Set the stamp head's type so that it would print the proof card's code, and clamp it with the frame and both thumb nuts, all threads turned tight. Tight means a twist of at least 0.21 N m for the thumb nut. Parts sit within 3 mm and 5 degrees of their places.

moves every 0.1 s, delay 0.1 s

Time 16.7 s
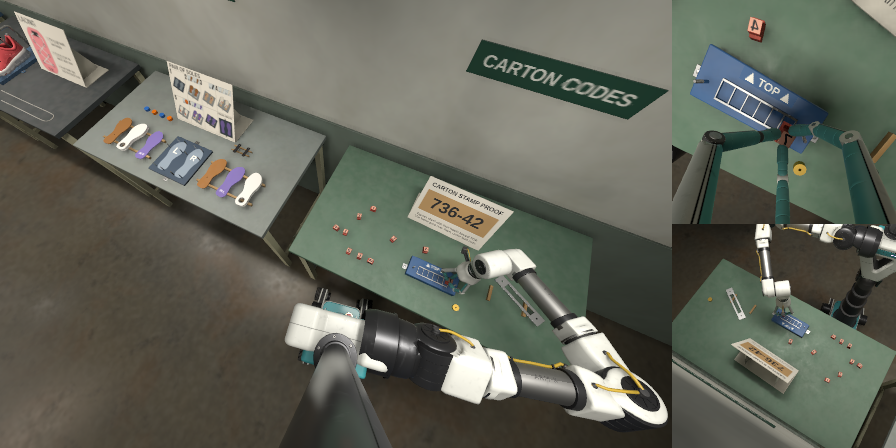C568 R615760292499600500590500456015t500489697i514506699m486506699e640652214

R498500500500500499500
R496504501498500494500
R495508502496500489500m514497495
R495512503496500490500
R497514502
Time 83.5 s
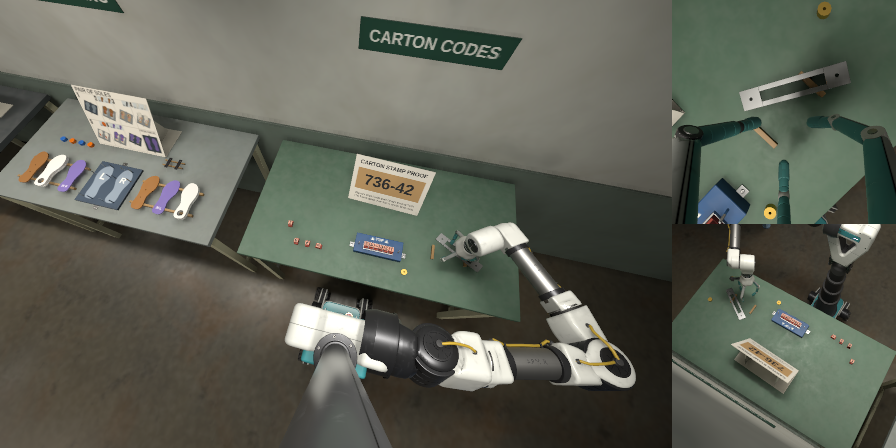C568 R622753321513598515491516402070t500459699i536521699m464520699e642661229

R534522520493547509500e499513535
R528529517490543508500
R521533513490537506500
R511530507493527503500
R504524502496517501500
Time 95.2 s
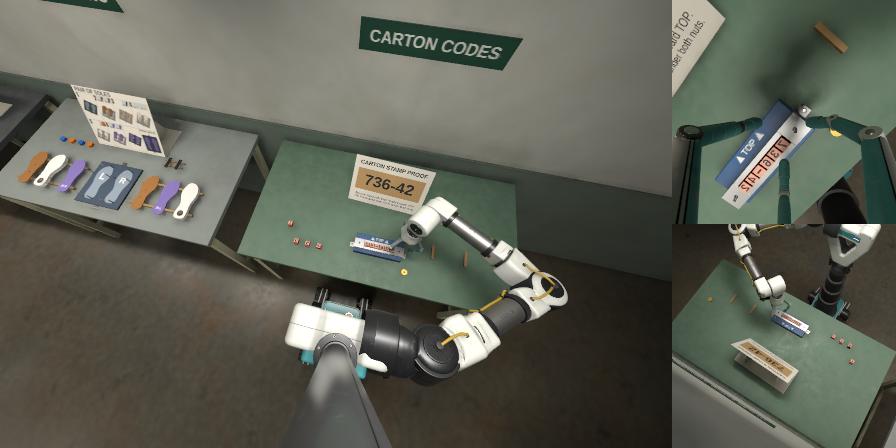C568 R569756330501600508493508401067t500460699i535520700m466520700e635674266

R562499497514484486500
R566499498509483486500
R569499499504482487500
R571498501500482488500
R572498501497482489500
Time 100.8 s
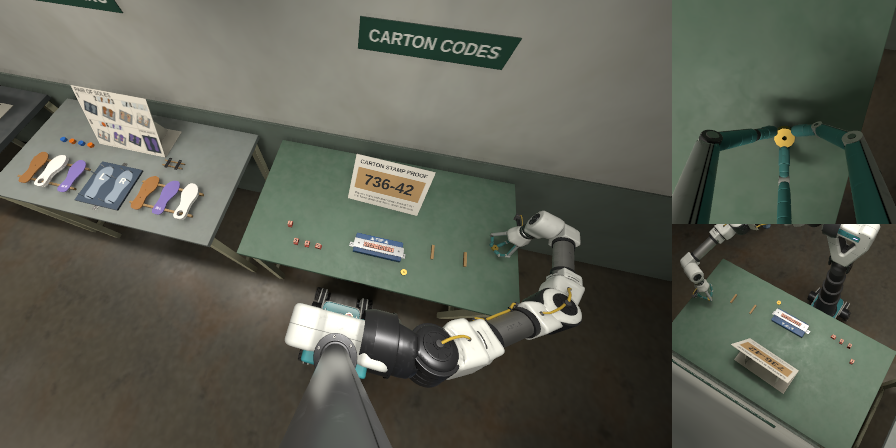C568 R680774332501600501582500443022t500484699i515509699m485509699e636674257

R443467494507469487500
R434474493508463484500
R429481494507459481500
R427484494506455481500
R427486495502453483500
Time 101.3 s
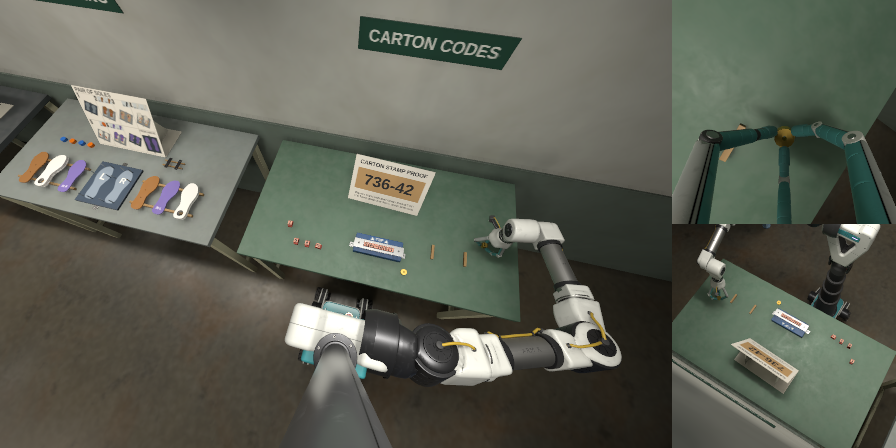C568 R659763331519597515597483485022t500483699i515509699m485509699e641664237

R429486495498452485500
R431486496494451488500
R433486497491451490500
R435487497489451490500
R435487497489451491500i483491494e500500513
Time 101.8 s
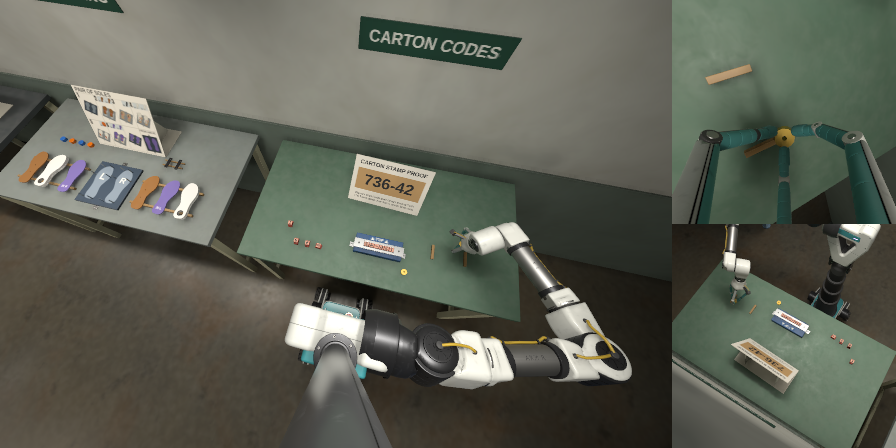C568 R632757331523594526580466550022t500483699i515509699m485509699e642662231

R435487496489450491500e500498516
R435486496489450492500
R435486497488451494500
R434486498486451497500
R433486499483452500500
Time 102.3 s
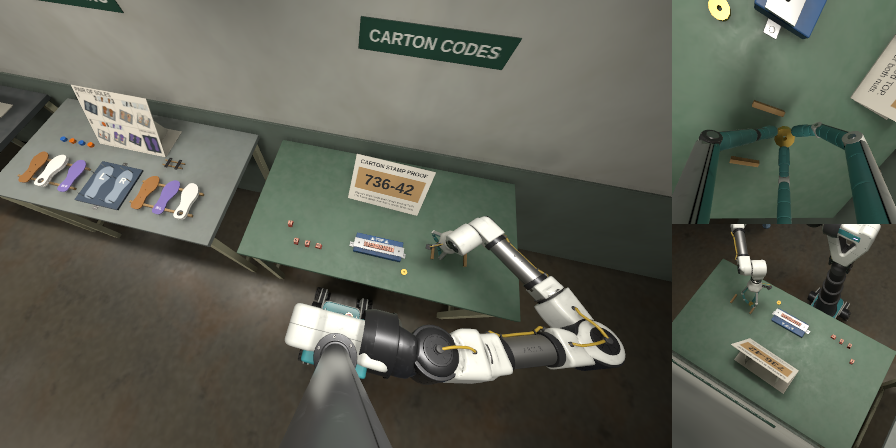C568 R606752330516595525524471593022t500484699i515509699m484509699e642662239

R432486500481453502500
R430488500480455504500
R431491501482460504500
R438498500486467503500
R452505499491475502500
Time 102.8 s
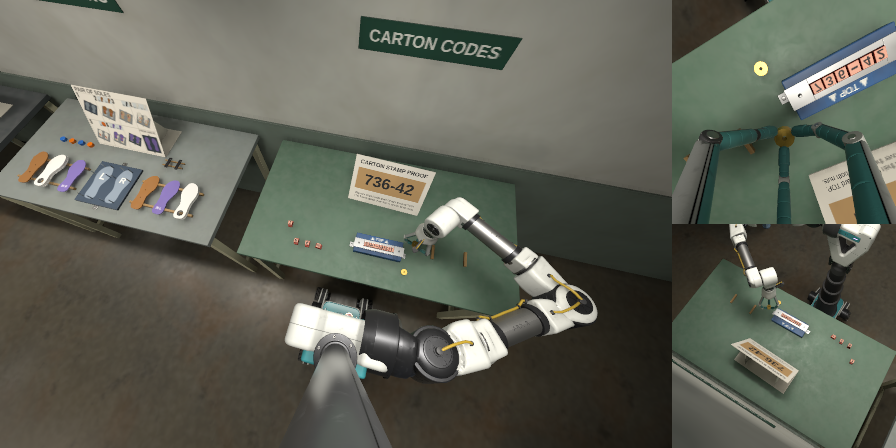C568 R577749328502600506463495593022t500484699i515509699m484509699e638665259

R471511498495484501500
R487513498498491501500
R496510498
hold
hold
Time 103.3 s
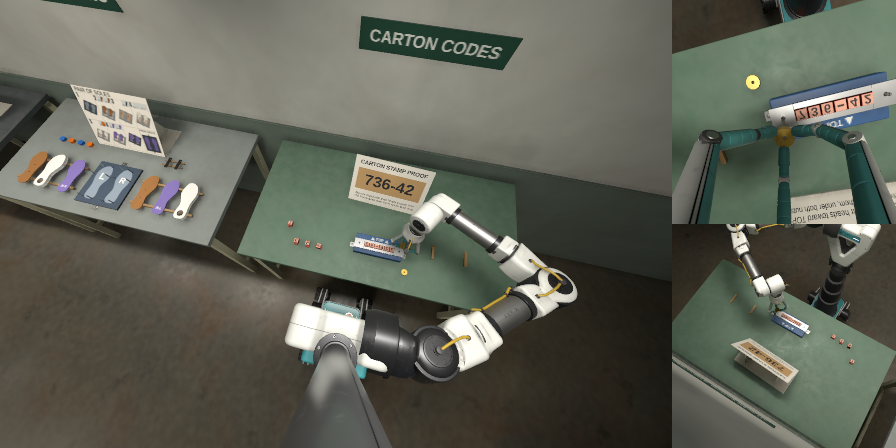C568 R568753327500600500446500584022t500484699i515509699m484509699e634668270

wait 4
R499499500
hold
hold
hold
R497507495499500501500
R496515491498500502500
R496522491e500506496
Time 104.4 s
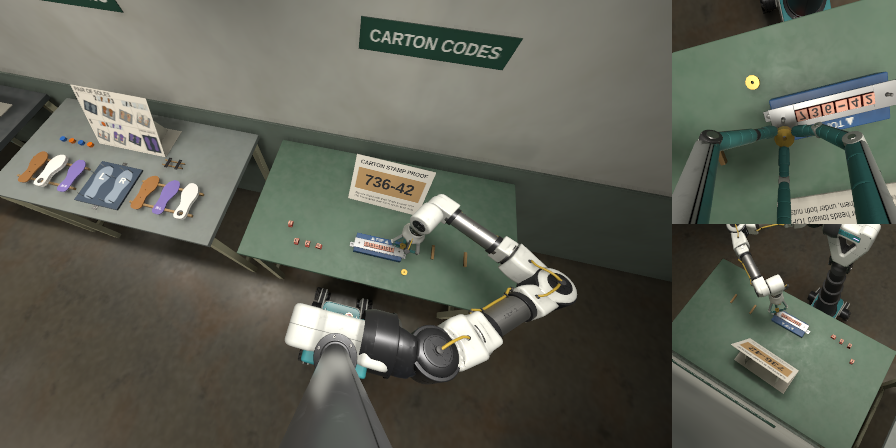C568 R568754327500600500446500584022t500484699i515509699m484509699e634669270

R498523494
R498519498499500500500
R498515499
R498510499
R499508499i483490493m516491493
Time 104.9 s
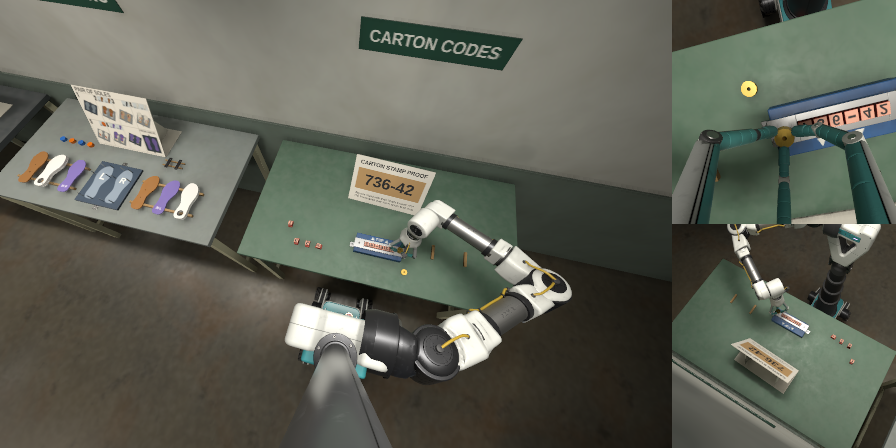C568 R567763325498600497446501584022t500484699i515509699m484509699e634671270

hold
hold
hold
hold
R499501499500508500500
R499503499500518499500
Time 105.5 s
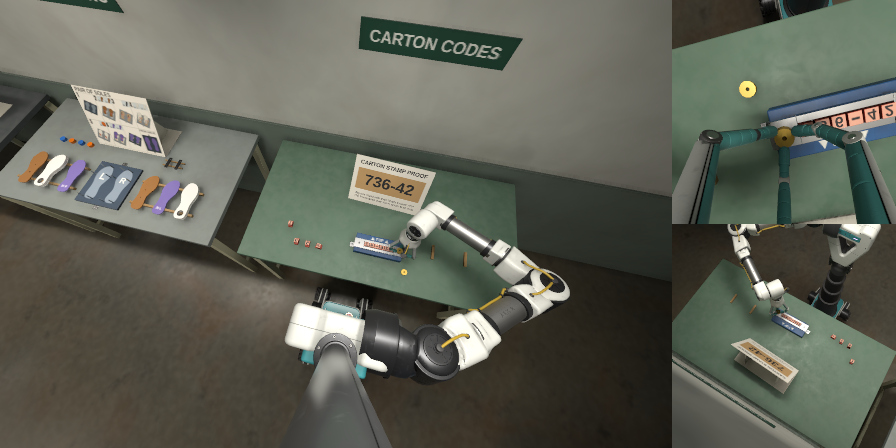C568 R567765325498600497446501584022t500484699i515509699m485509698e633672270

R499503499501539499500
R498501500501557498500
R498501499502571498500i482492493m514491495
R498501500502577498500
R498500500501578499500e501506495
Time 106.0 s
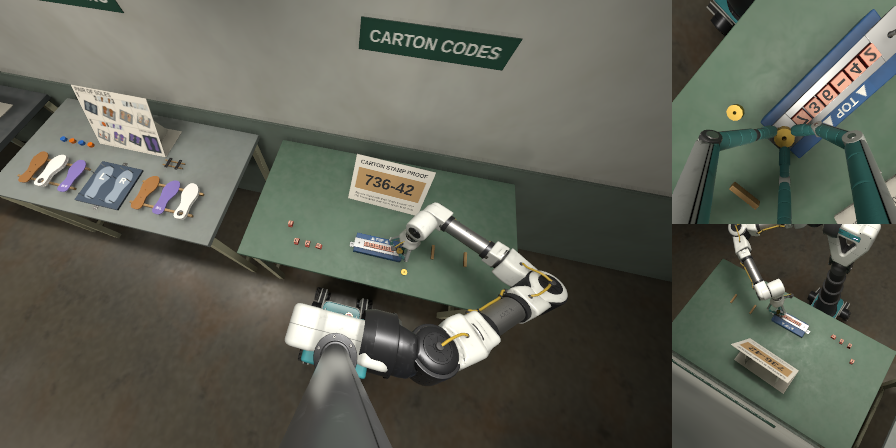C568 R567765325499600499509501600022t500483699i515508699m485509698e633674270

R499500500501579499500
R499500500500579500500
R499500500500579500500
R499500500500579500500
R499500499500579500500
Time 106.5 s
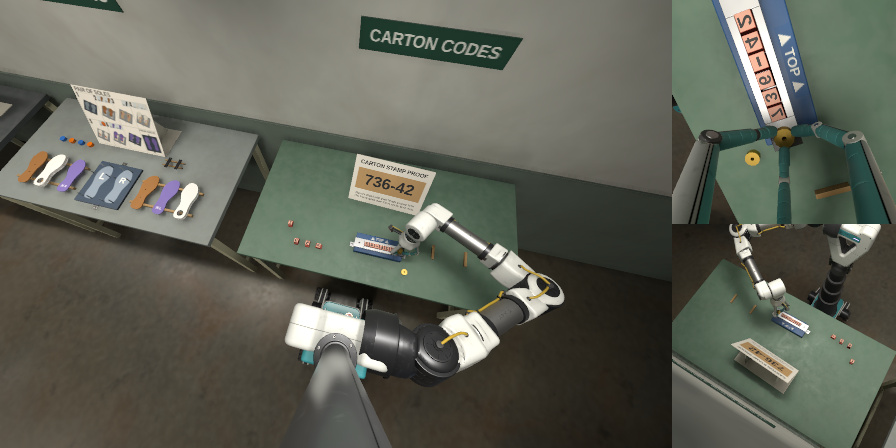C568 R567765326500600500593500538022t500483699i515509699m485509698e633677268

R499500499500580500500
R499500499500580500500e500506494
R499500499500579500500m515490495
R499500499500579500500
R499500499500579500500
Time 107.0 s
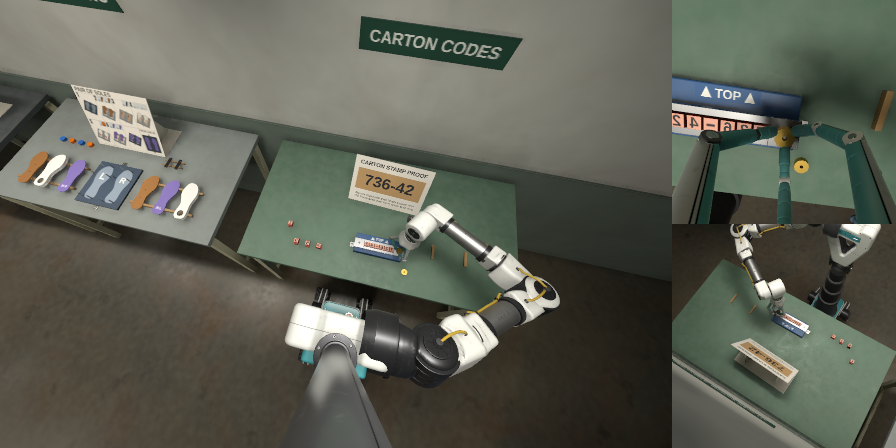C568 R567765326500600500575500434022t500484699i515509699m485510699e633681267

R499500499500579500500
R498500499500579500500
R498500499500579500500e499508496
R498500499500579500500
R498500499500579500500i482492493m514489494
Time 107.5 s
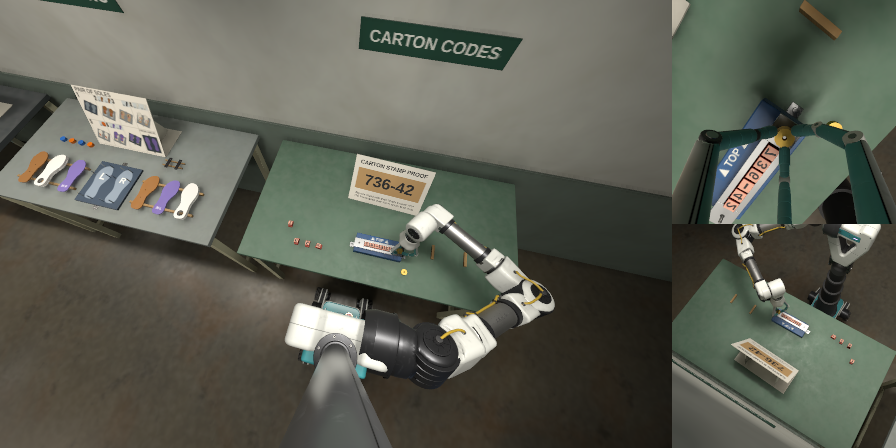C568 R567765326500600501474500403022t500484699i515509699m485510699e632685265

R498500499500578500500
R498500499500578500500
R498500499500579500500
R498500500500579500500e498509494
R498500500500579501500
